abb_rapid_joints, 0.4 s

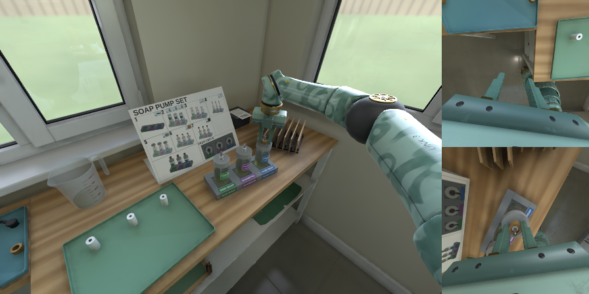R joints 101 42 -97 50 -117 103 18, 620 -422 155, 0 0 -100, -68 -73 0, 24. L joints 83 81 -62 118 138 -127 81, 401 403 227, 0 1 -100, -1 -100 -1, 46. Torso joints 284. Base. Head -24 37. Camera 167 -35 553, 73 -33 -60, -41 -91 0
T_ROB_R: MoveAbsJ [100.5,42.2,-97.1,49.7,-117.2,102.9,18.0], vmax, fine, tool0;
T_ROB_R: g_MoveTo 24.1;
T_ROB_L: MoveAbsJ [82.9,80.8,-61.6,117.5,138.0,-127.2,81.3], vmax, fine, tool0;
T_ROB_L: g_MoveTo 45.9;
Set_torso [284.1];
Set_base [0.0,0.0,0.0];
Set_head [-24.1,37.1];

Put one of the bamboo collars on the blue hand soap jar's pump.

T_ROB_R: MoveAbsJ [100.5,42.1,-97.2,49.4,-117.2,102.9,17.8], vmax, fine, tool0;
T_ROB_R: g_MoveTo 45.9;
Set_base [-0.1,-0.1,0.0];
Set_head [-24.0,37.1];
